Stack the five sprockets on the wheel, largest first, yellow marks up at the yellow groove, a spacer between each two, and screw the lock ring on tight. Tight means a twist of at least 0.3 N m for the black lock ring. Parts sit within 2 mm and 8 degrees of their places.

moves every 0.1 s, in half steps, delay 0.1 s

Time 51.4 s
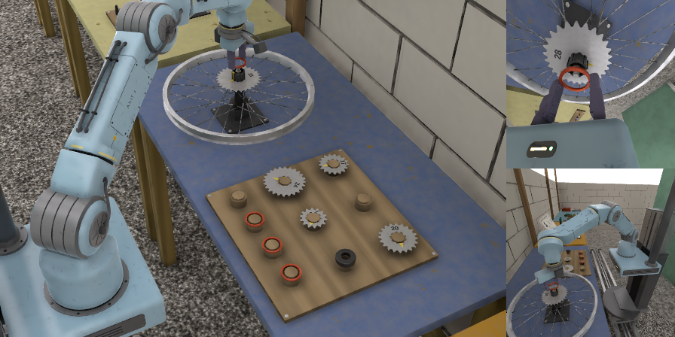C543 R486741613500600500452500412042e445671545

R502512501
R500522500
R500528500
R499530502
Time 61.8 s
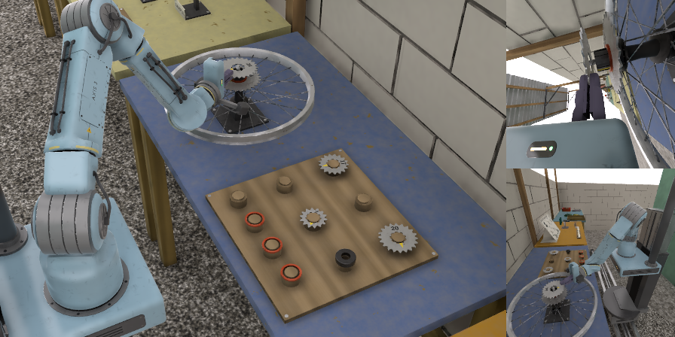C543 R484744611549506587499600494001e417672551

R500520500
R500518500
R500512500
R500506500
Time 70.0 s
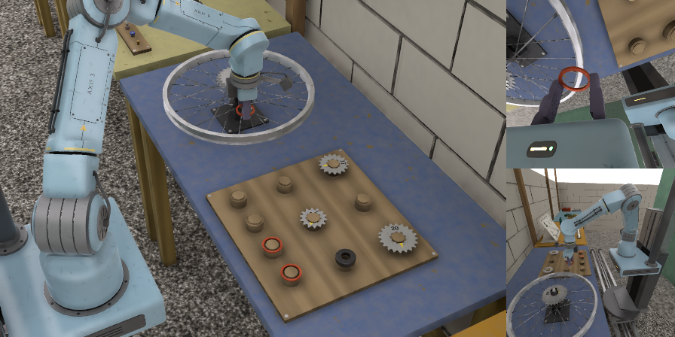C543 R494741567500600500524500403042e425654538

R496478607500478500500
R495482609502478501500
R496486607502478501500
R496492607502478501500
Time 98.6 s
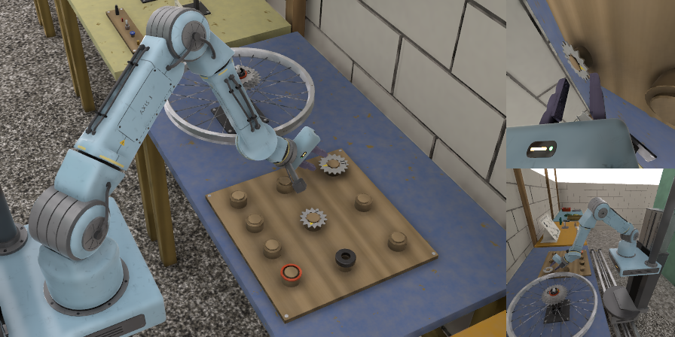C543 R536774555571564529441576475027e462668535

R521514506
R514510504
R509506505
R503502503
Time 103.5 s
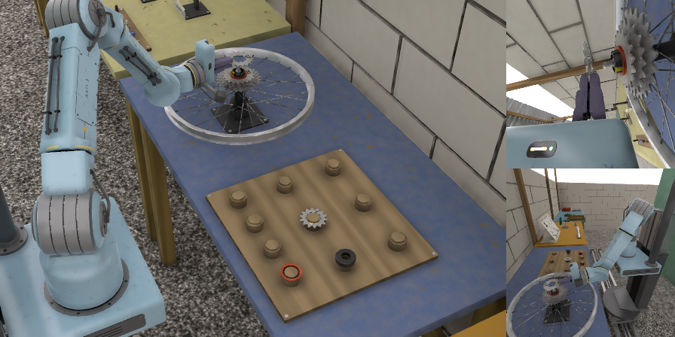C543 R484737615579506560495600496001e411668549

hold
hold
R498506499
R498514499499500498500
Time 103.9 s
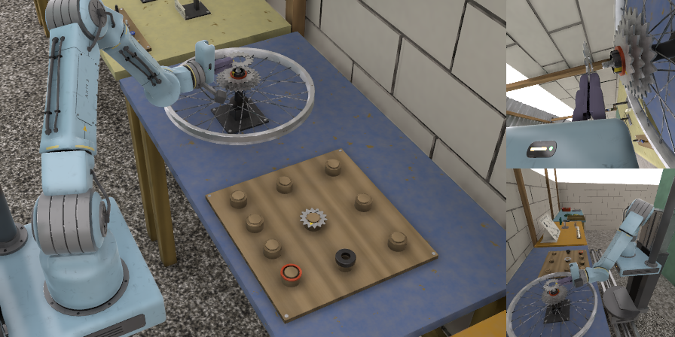C543 R484737615579506560495600496001e411668549

R496524499
R496530499499498498500
R498532499499498498500
R501530498
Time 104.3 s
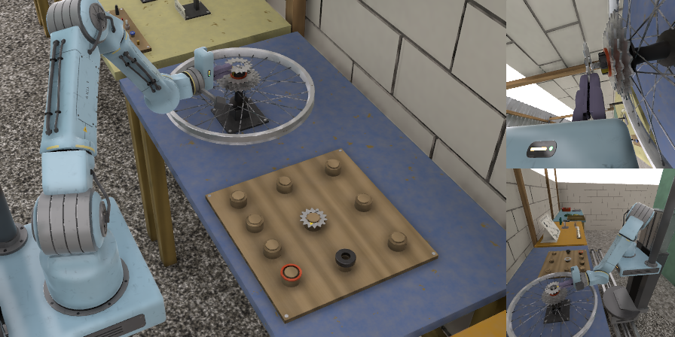C543 R484743615579506561497600495001e410672551

R500520500
R500512500
hold
hold
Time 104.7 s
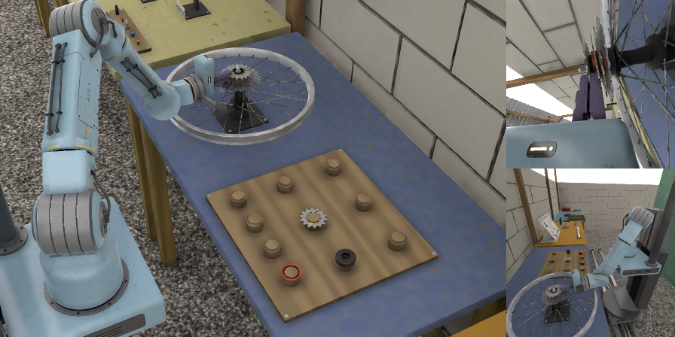C543 R484747615579505561497600495001e410676554

R500502500500500500540
R500502500500500500540
R500500500500500500540
R500500500500500500540
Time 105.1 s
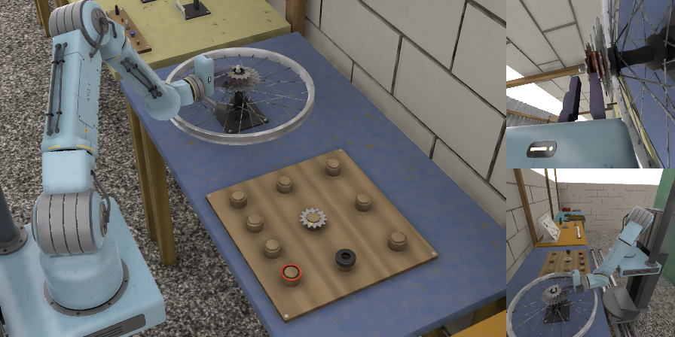C543 R484747615579505561497600495029e410676554

hold
hold
hold
R497500497
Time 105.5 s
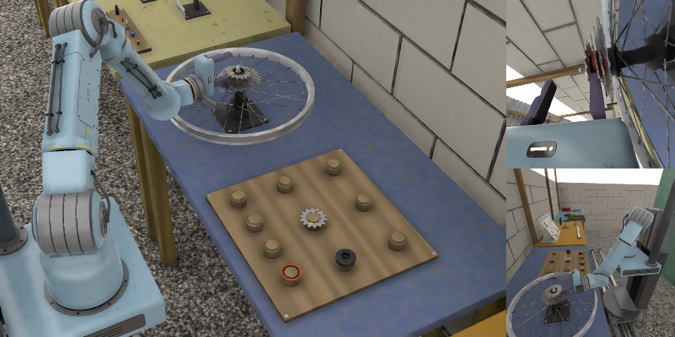C543 R484747615579505561497600495055e410676554

R491500494
R484494483498500501500
R480488474497502503500
R487480457496504507500
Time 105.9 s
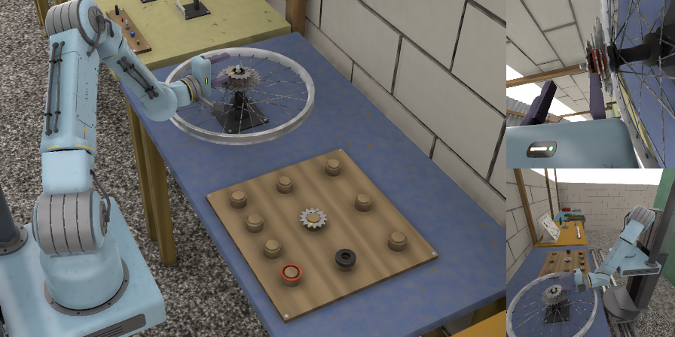C543 R481746612579506561497600494055e408674553

R496478439490506514500
R509478420487510519500
R519484406483514524500
R527494400482516528500
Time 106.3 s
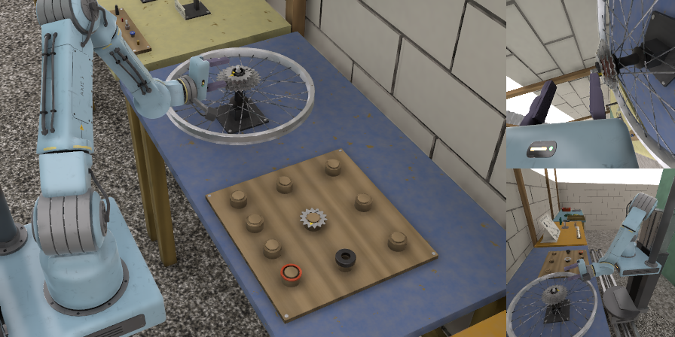C543 R481742597581520555485598487055e408662545

R528498396481514530500
R528502396483514531500
R529504394483516531500e544444435
R529506394483516531500
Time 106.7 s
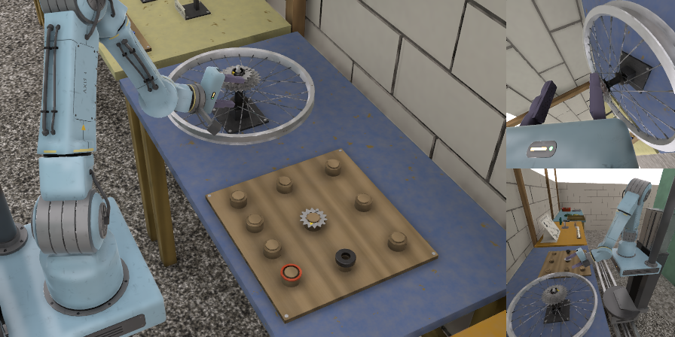C543 R487742574579545542461589478055e416648532

R528508396485514531500
R526512395487514532500
R526514395487514532500
R526514395487516532500
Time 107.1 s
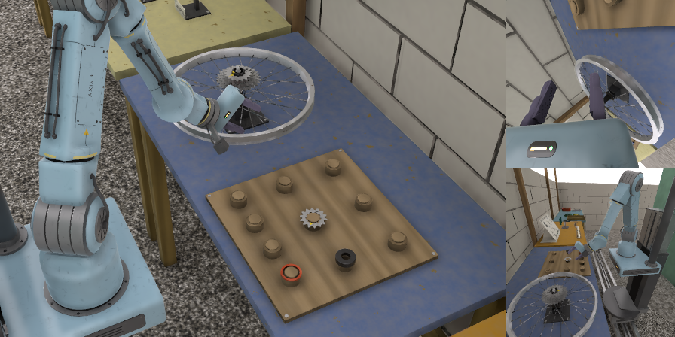C543 R493744551570566527439575475055e425638519

R526516395489516532500
R526518395489514534500
R526518397491514535500
R524520397491514533500
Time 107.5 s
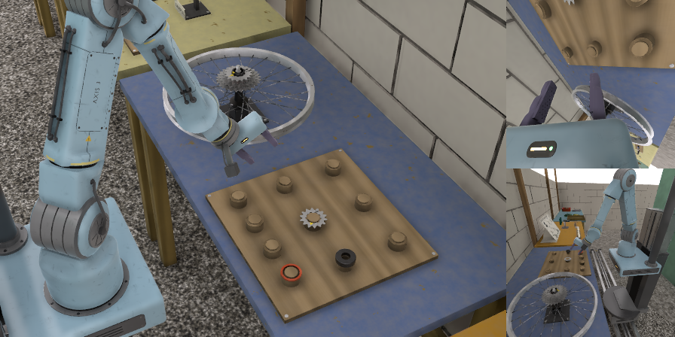C543 R499747528553583514420555477055e435633507

R524524397493514533500
R523528399493516533500
R523528399495516534500
R523532401495514534500e570518465
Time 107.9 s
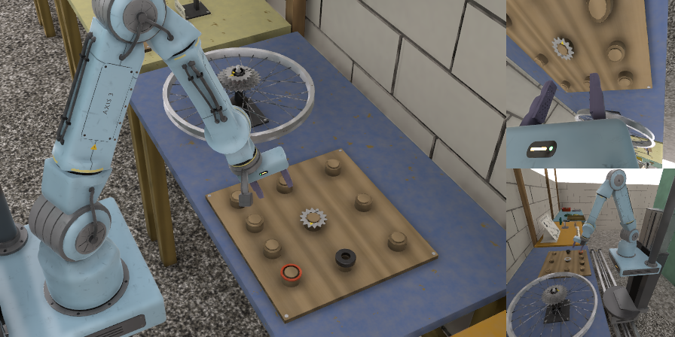C543 R503753506532595505406532485055e448632496

R522538402497514534500
R521542415498512531500
R518542418497512526500
R513540435499508518500
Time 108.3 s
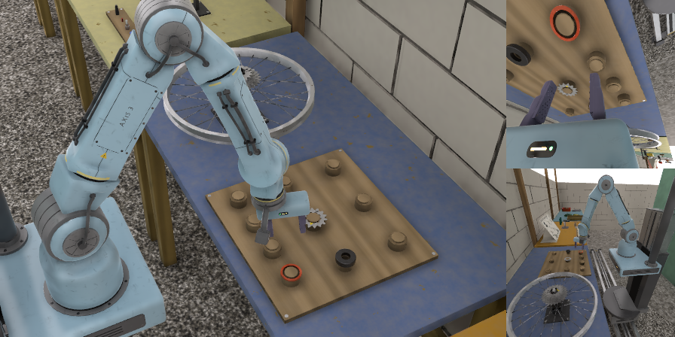C543 R508761485508600501400508494055e464637488

R511536451499506512500
R509526467
R504516485499500502500
R502508494
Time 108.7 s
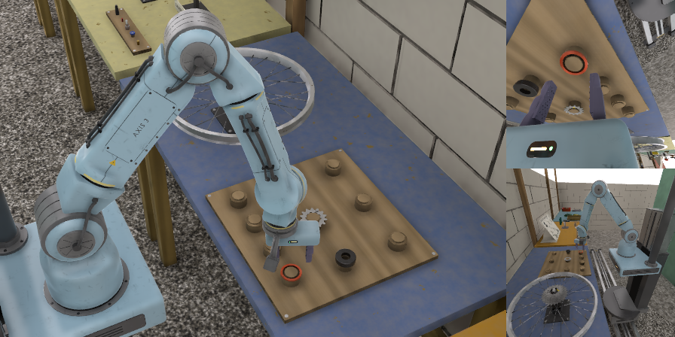C543 R510768476500600500400500498055e475643483

hold
hold
R501506498
R500516494
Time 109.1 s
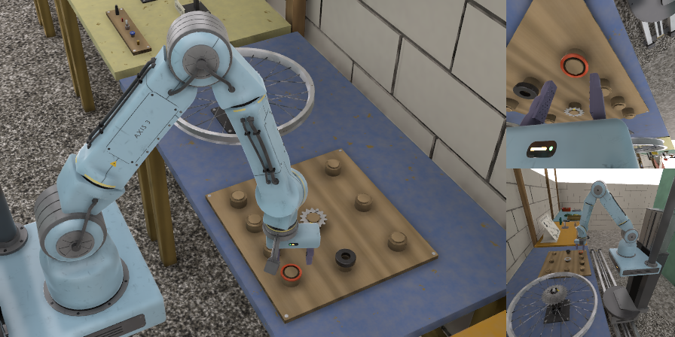C543 R510769475500600500400500498055e476644483

R500526494
R501532496
R502526499
R500516500
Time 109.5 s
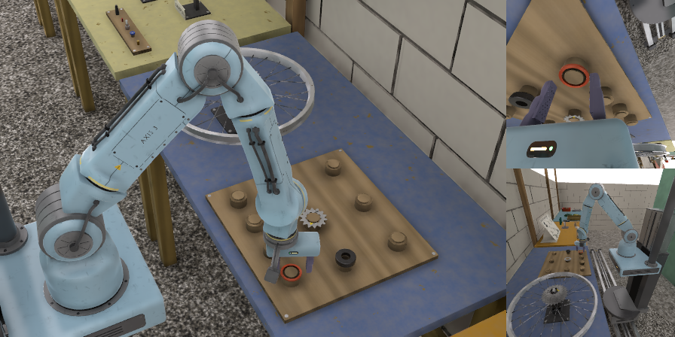C543 R510775474500600500400500498055e480647481

hold
hold
hold
R502500501501500498460
R502500501501500498460
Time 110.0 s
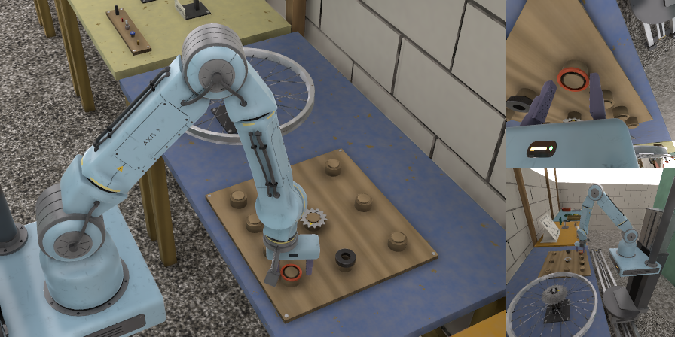C543 R510776474500600500400500498054e482648480

R500500500500500500460
R500500500500500500490
R500500500500500500490
R500500500500500500490
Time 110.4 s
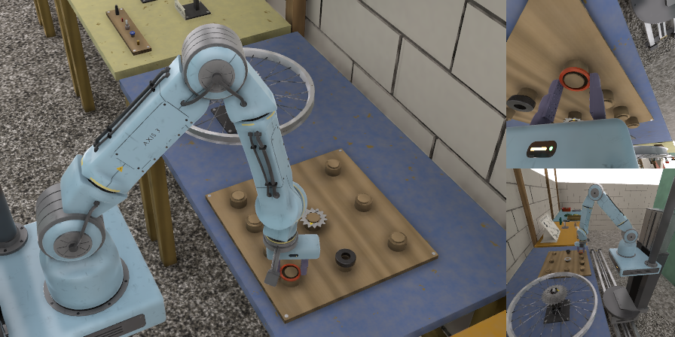C543 R510776474501600500400501498043e482648480

hold
hold
R501492502
R500480506498498499500
R500466516498492499500
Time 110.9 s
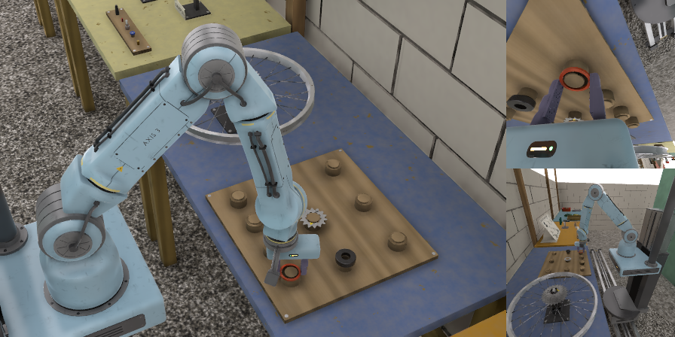C543 R511775474500600500400500498043e481648480

R495452534500486500500e454472533
R492444554500478500500
R486440573499470502500
R485444585499466502500
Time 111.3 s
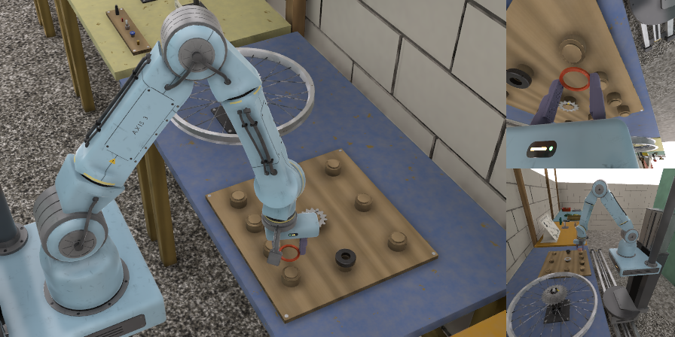C543 R510766482501600500401501487043e472642487

R485450593500466500500
R484458597500466500500
R483462599500466500500
R482466603502464501500
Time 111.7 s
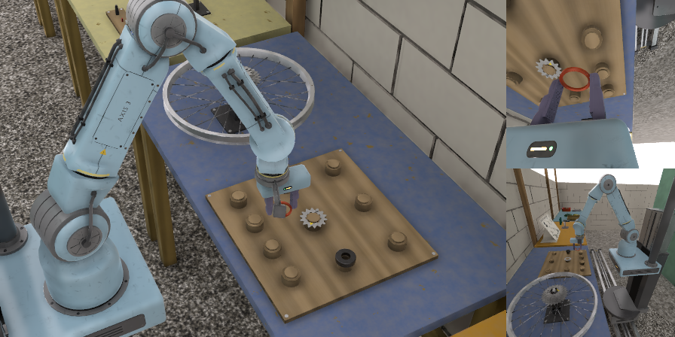C543 R507754501501600499407500462043e459637494

R482468605502464501500e468498533
R484470604500466500500
R482472605500466500500
R483474601499466502500
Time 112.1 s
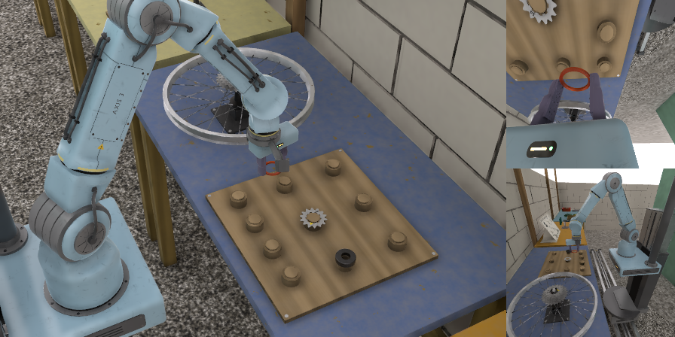C543 R502746527501600500423500437043e451636503

R482476603499464502500
R483478607502464501500
R482480605502466501500
R482480605500466500500e494522544
